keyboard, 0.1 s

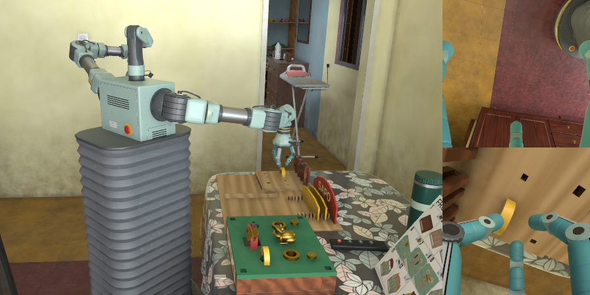R 296 640 1772, -1 100 -1, -100 -1 -7, 33, tips 0 -25 146, 21 13 146, -21 13 146. L -465 400 2141, 0 100 0, 73 0 -68, 142, tips 0 82 147, 71 -41 147, -71 -41 147. Base. Camera 737, 0 30 95, 100 -1 0

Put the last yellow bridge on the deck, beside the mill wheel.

R> f1 w1 x1
